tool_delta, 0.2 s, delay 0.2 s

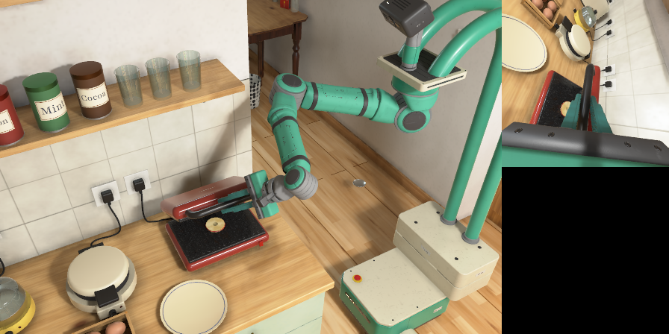R -105 982 1051, -79 54 29, -31 -75 58, 22. Camera 1225, -2 62 78, 100 3 0

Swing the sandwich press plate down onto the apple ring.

R489410520516500512497
